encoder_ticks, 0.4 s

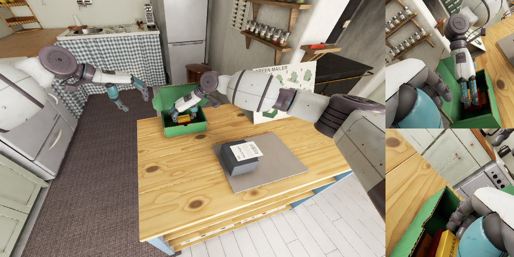R joints 99 44 -78 91 97 -51 -57, 799 -101 70, 28 3 -96, 0 100 4, 65, tips 22 14 153, 30 102 155, 6 97 153. L joints 101 49 -66 97 105 -56 -32, 769 108 223, 8 -24 -97, -31 92 -25, 72, tips 21 -12 153, 30 -104 155, 6 -104 154. Torso joints 419. Base. Head -13 45. Camera 221 -18 573, 69 -16 -71, -22 -97 0
3176,2549,1162,3088,3147,1467,1403,65,22,14,153,30,102,155,6,97,153,3193,2608,1296,3153,3242,1414,1679,72,21,-12,153,30,-104,155,6,-104,154,419,0,0,2048,1901,2563

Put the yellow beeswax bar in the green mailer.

3177,2548,1160,3085,3145,1464,1405,77,22,7,153,30,109,155,5,108,154,3193,2608,1297,3153,3242,1414,1679,76,22,-9,153,30,-106,155,6,-106,154,419,0,0,2048,1901,2563
